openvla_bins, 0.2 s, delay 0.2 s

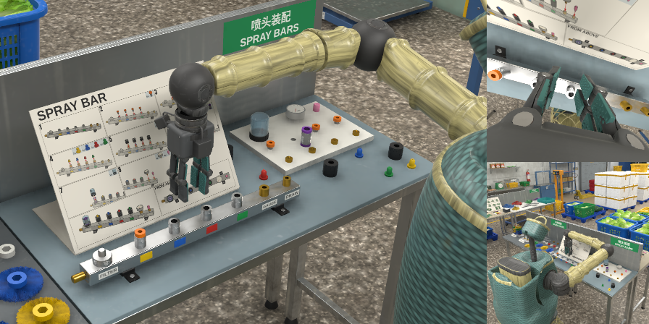R -111 48 1665, -6 84 54, 78 -30 55, 38. Base. Camera 1050, 4 -84 -54

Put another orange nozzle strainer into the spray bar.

154 117 154 128 128 128 87 128 128 128
